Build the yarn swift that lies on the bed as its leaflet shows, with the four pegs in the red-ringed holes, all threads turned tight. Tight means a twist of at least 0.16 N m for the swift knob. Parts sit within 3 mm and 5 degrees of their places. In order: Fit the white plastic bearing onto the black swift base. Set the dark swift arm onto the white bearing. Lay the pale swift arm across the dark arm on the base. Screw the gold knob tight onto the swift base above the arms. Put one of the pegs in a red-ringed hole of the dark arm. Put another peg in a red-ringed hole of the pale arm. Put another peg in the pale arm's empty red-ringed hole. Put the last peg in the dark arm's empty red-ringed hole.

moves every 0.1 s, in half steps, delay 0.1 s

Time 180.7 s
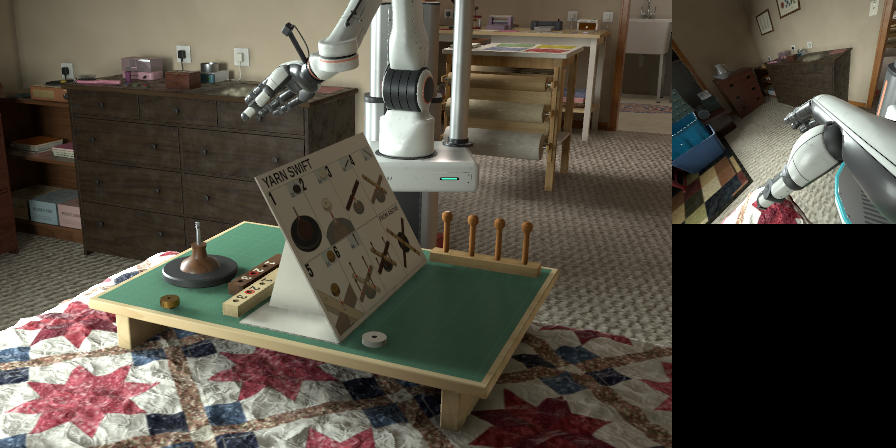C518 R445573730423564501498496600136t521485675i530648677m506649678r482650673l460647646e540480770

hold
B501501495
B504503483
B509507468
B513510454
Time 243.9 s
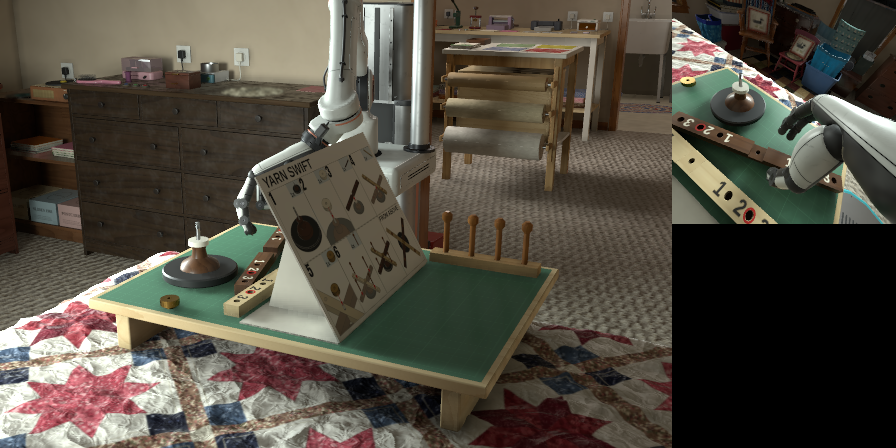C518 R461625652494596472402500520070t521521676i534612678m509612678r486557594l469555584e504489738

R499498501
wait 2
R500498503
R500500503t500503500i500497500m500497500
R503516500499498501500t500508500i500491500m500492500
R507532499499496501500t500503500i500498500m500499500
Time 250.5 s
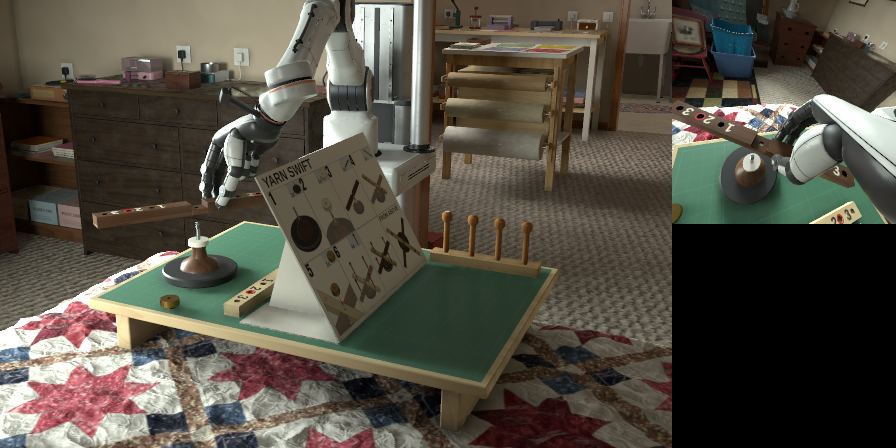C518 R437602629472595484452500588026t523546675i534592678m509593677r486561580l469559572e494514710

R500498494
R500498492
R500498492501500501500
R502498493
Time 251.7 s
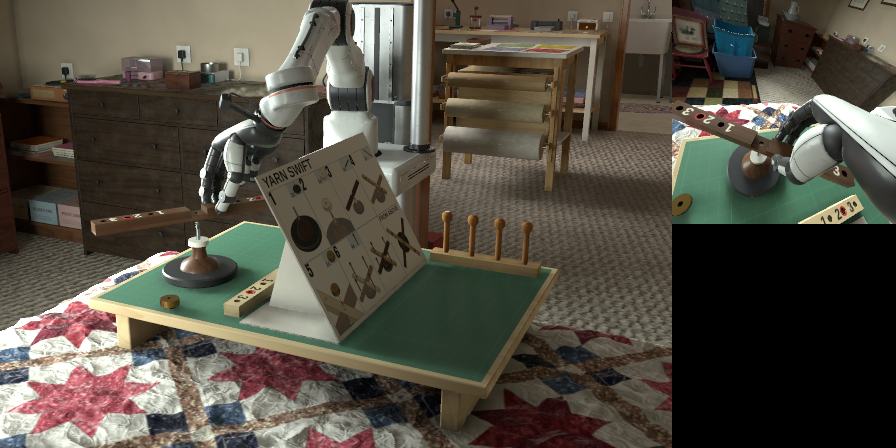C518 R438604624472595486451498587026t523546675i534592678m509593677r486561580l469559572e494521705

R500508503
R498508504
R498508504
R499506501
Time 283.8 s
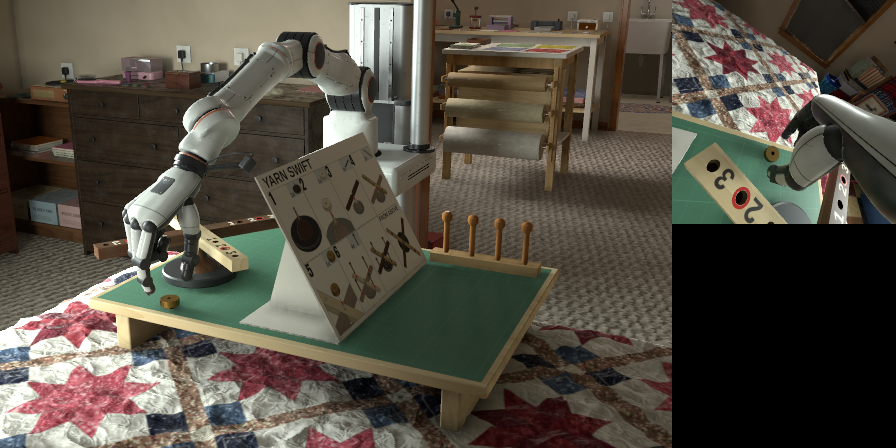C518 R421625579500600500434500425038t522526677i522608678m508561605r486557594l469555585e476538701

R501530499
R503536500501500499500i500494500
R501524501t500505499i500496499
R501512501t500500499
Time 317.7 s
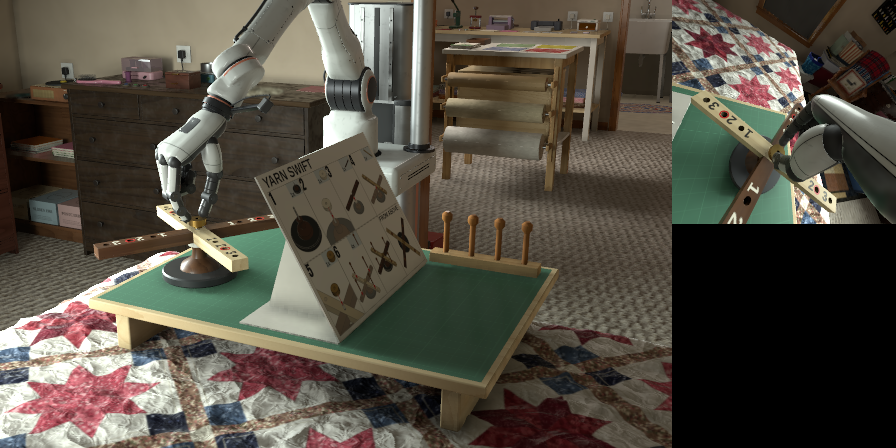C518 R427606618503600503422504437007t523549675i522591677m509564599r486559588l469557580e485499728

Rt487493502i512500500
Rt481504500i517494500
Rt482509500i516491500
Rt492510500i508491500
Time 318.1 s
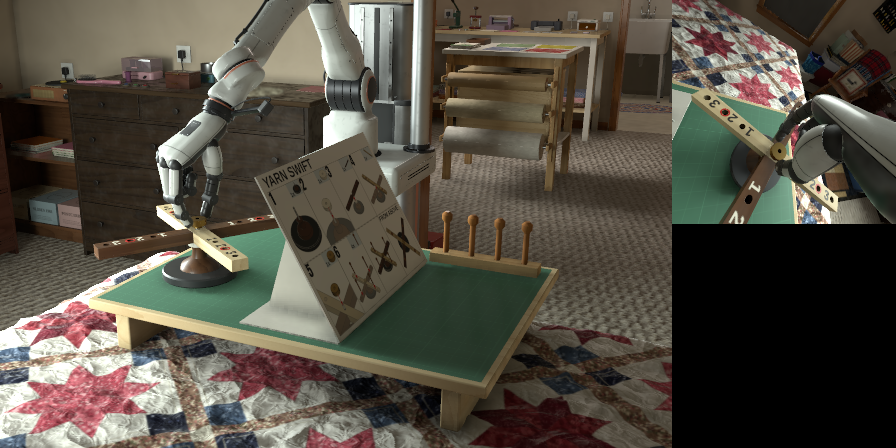C518 R428607618503600503422505438014t507542677i537591678m509564599r486559588l469557580e485499728

Rt502511499i499489498
Rt509513499i494487497
Rt511508500i494490498
Ri495493498
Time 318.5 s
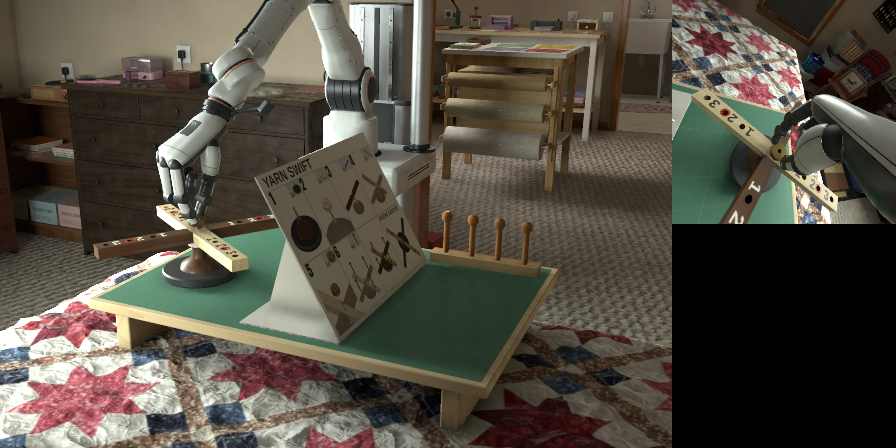C518 R428607618503600503422504438000t504551677i540581677m509564599r486559588l469557580e485499728

Rt511506499i494493497
Rt512506498i494494496
Rt513506497i492494496
Rt514507497i491493496
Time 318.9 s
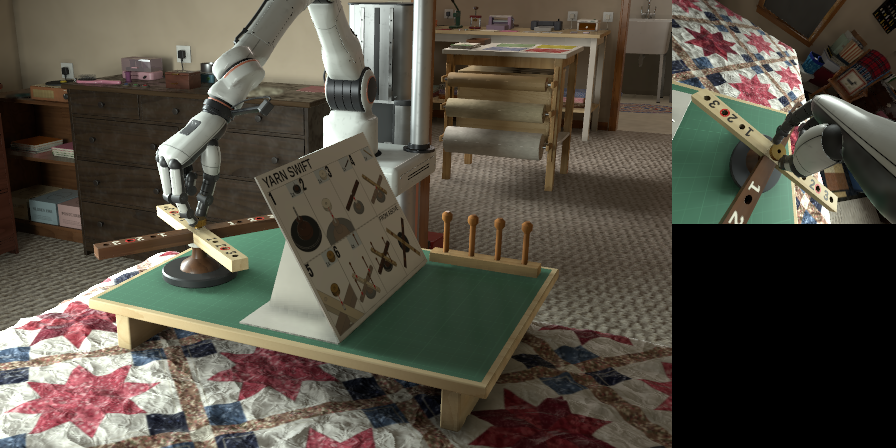C518 R428607618503600503422504438005t508548677i536584677m509564599r486559588l469557580e485499728

Rt514509497i491492497
Rt514510497i493491497
Rt512512497i495490497
Rt506499500i496501500
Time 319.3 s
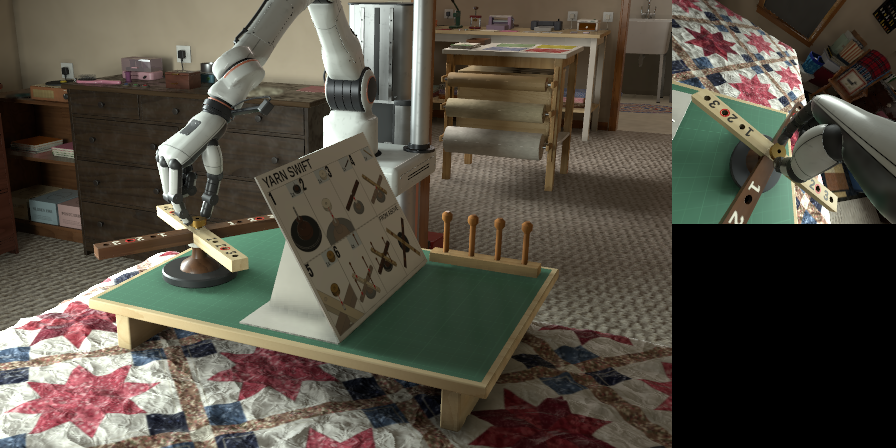C518 R428607618503600503422504438011t518544677i525589678m509564599r486559588l469557580e485499728

Rt503497500i497503500
Rt502495500i499505500
Rt499496500i502504500
Rt491499500i509502500
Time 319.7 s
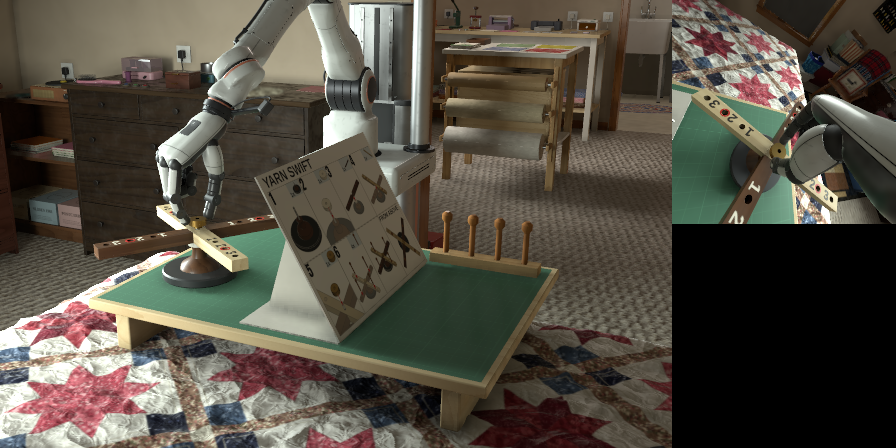C518 R428607618503600503422505438017t522540677i522593678m509564599r486559588l469557580e485499728

Rt484504500i516496500
Rt481509500i517492500
Rt488510500i512491500
Rt497511500i502490499
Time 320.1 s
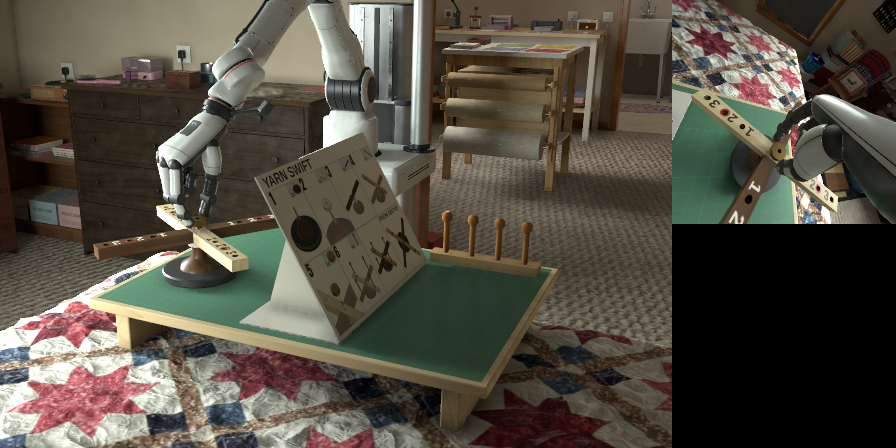C518 R428607618503600503422504438011t504544677i540589678m509563599r486559588l469557580e485499728

Rt506512499i495488498
Rt510512498i493487496
Rt511507499i495492497
Rt511507499i495492497
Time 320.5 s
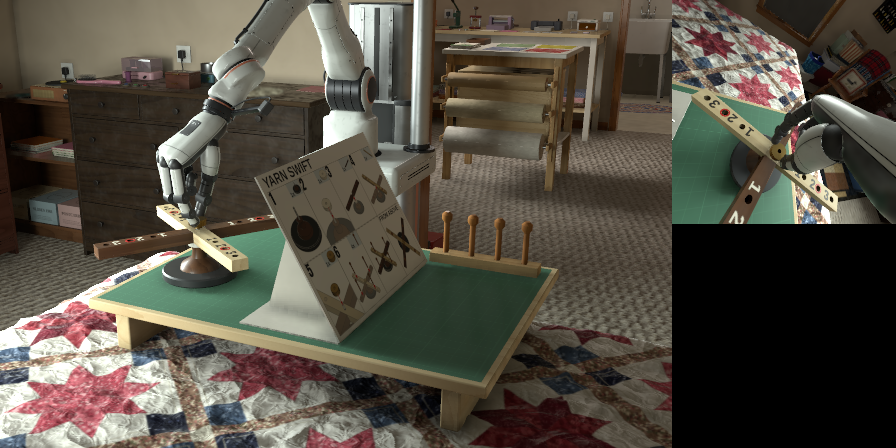C518 R428607618503600503422504438001t504551677i540582678m509563599r486559588l469557580e485499728

Rt512506499i494493497
Rt513506498i492493497
Rt514507497i491493496
Rt515508497i491492496
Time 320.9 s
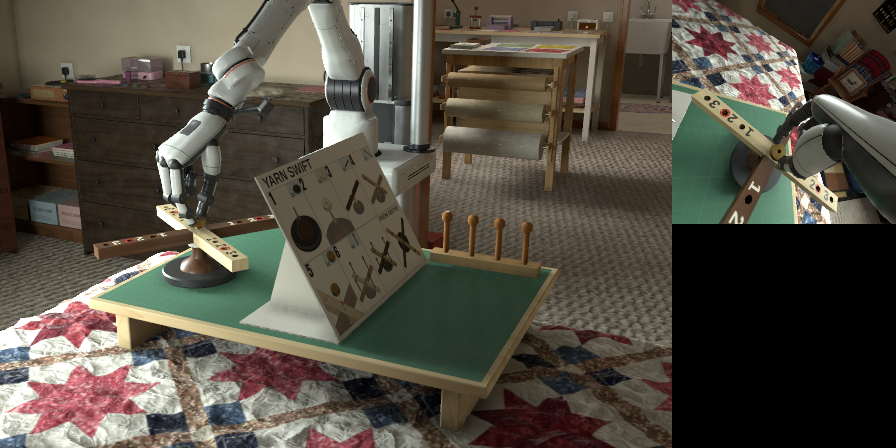C518 R428607618503600503422504438006t508547677i535586678m509563599r486559588l469557580e485499728

R500502503t514509497i492491496
Rt513510497i494491497
Ri496494498
Rt502490502i497509502
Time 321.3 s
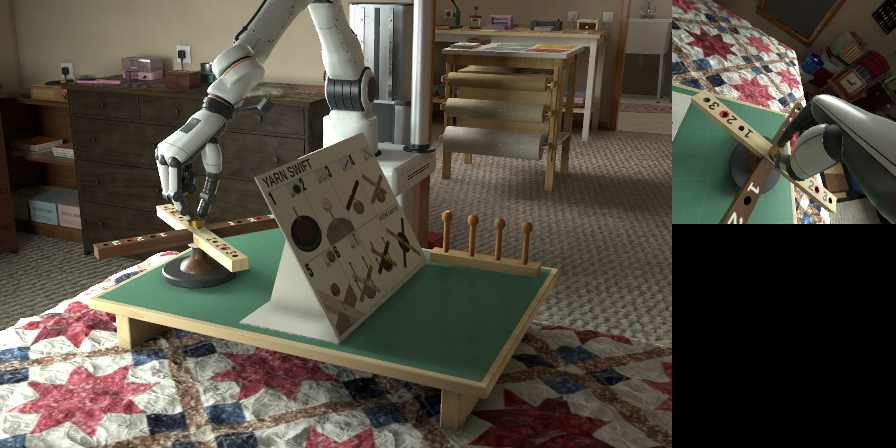C518 R428606618503600502422504437000t521551675i525582676m509563599r486559588l469557580e485499728

Rt501487502i498512502
Rt500487502i499513502
Rt493489502i505507501
Rt486493502i513499500
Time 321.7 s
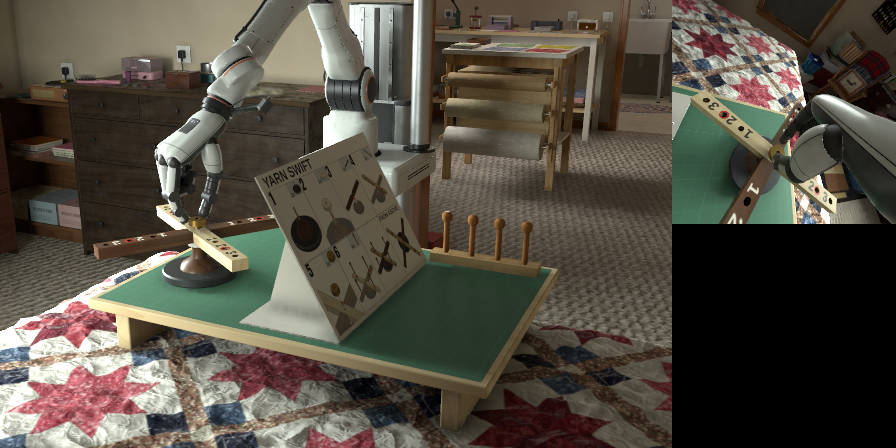C518 R427606618503600502422504437010t522548675i523594677m509564599r486559588l469557580e485499728

Rt480499502i518493500
Rt484508500i515491500
Rt493510500i506491500
Rt504512499i498489498
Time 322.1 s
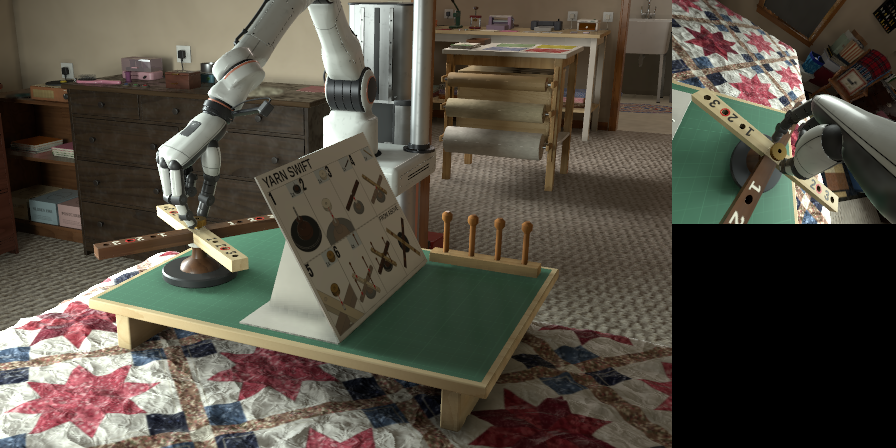C518 R428607618503600503422505438008t502546677i542587678m509563599r486559588l469557580e485499728

Rt510513499i493487497
Rt511508499i494491497
Rt511506500
Rt511506499i494493497
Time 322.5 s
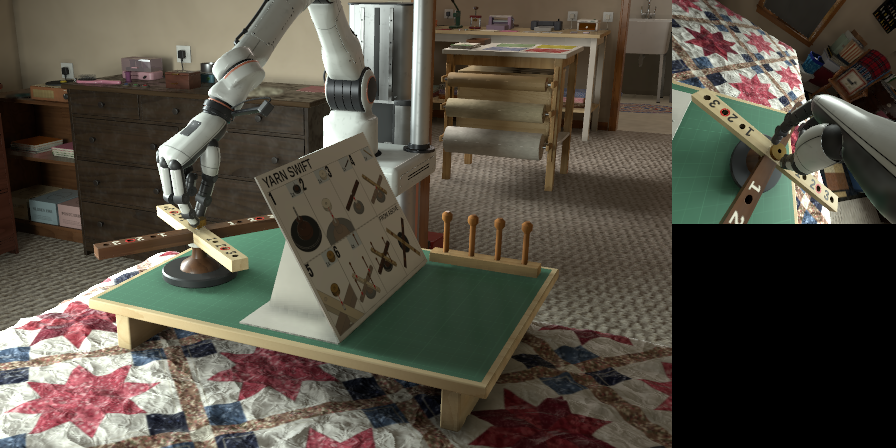C518 R428607618503600503422504438001t504551677i539582678m509563599r486559588l469557580e485499728

Rt512506499i493494497
Rt514507498i492494497
Rt515508497i492493496
Rt515509496i492492496
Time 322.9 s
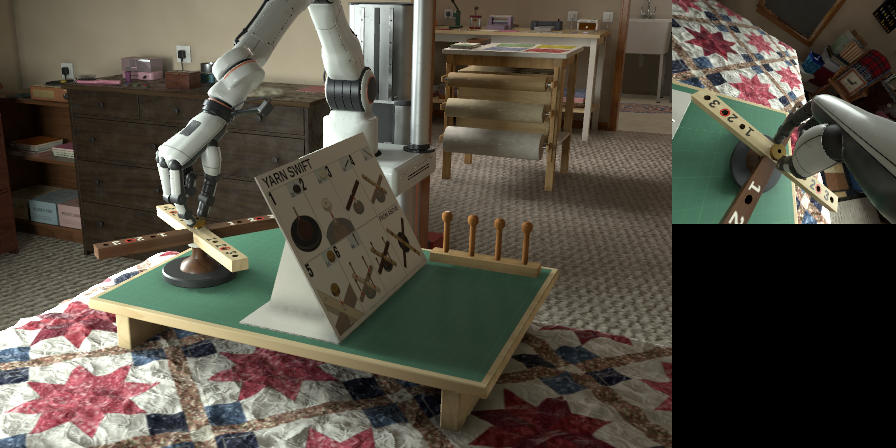C518 R428607618503600503422504438008t510546677i533587678m509563599r486559588l469557580e485499728

Rt514511496i493490496
Rt512512497i494489497
Rt506500500i496501500
Rt504497500i498504500
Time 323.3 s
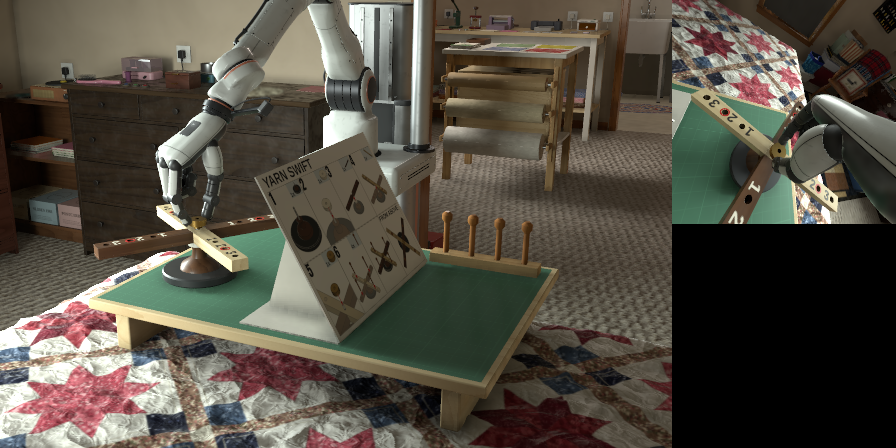C518 R428607618503600503422505438013t520542677i523590678m509563599r486559588l469557580e485499728

Rt502496500i500505500
Rt497497500i503504500
Rt488500500i510500500
Rt482505500i517495500
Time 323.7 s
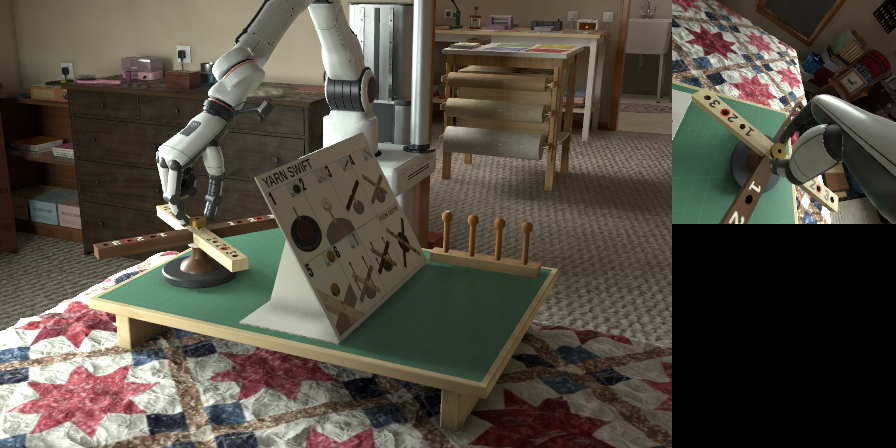C518 R428607618503600503422504438019t521539677i524595678m509563599r486559588l469557580e485499728

Rt482509500i517491500
Rt490510499i510491499
Rt500511499i500490498
Rt508513499i494488498
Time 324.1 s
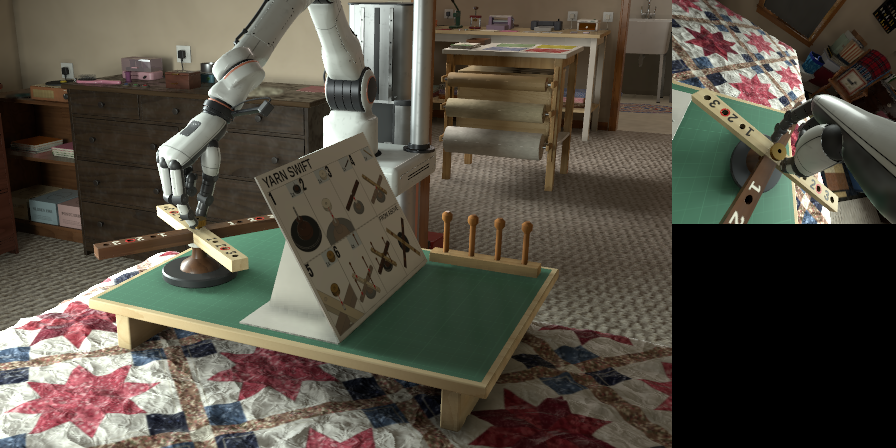C518 R428607618503600503422504438005t502548677i543585677m509563599r486559588l469557580e485499728

Rt510512499i493488497
Rt511508500i495492498
Rt511507499i495493497
Rt512506499i494493497
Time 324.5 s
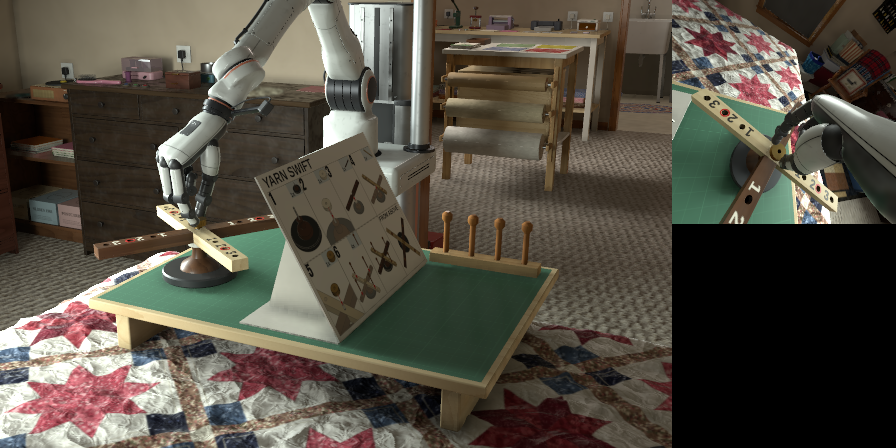C518 R428607618503600503422504438001t504550677i539582678m509563599r486559588l469557580e485499728

Rt513506498i492494497
Rt515507497i492493496
Rt515509497i491492496
Rt515510497i492491497
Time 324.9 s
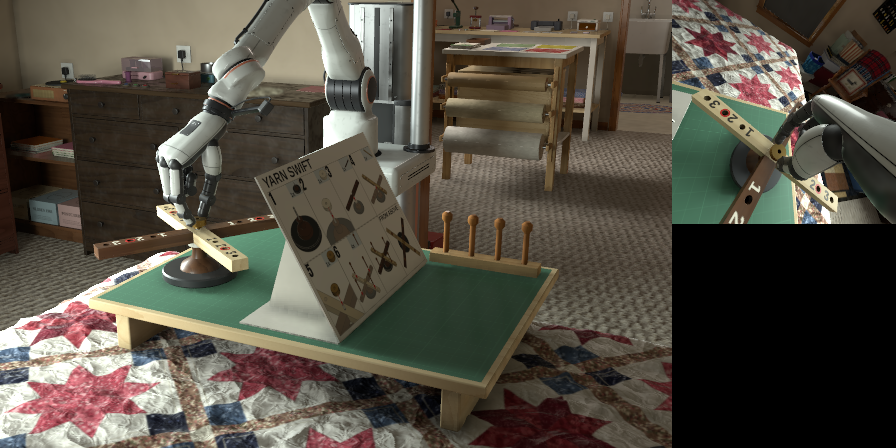C518 R428607618503600503422504438009t511545677i532587678m509563599r486559588l469557580e485499728

Rt513512497i493490497
Rt511513497
Rt504498500i497503500
Rt502495500i499506500
